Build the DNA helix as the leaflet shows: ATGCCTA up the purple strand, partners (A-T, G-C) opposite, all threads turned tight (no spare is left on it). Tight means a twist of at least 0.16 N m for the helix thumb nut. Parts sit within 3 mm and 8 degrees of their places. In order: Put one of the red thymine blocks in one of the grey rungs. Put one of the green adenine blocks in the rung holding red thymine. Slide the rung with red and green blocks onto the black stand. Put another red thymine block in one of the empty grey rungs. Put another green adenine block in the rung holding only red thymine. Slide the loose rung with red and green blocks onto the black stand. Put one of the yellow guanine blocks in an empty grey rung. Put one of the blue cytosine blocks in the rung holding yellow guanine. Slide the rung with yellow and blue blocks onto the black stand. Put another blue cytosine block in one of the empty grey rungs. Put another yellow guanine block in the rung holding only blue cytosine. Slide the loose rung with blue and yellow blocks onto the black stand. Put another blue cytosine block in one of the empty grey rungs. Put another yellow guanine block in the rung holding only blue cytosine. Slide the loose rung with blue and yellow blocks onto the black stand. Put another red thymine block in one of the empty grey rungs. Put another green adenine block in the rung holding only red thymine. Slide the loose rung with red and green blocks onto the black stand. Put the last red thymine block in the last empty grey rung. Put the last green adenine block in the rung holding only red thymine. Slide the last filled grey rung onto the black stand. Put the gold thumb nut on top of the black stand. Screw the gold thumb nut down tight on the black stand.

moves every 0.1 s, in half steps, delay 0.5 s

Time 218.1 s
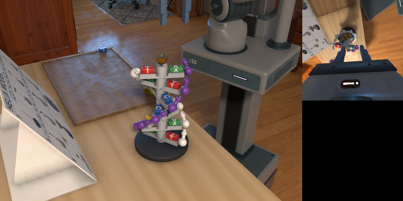C532 R514565446499600500595501531046e594516483

hold
hold
hold
hold
hold
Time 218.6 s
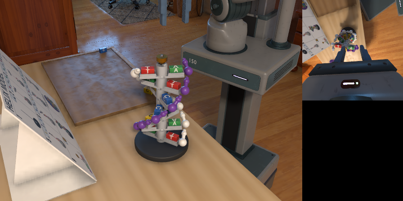C532 R514565446499600500595501532046e594516483

done
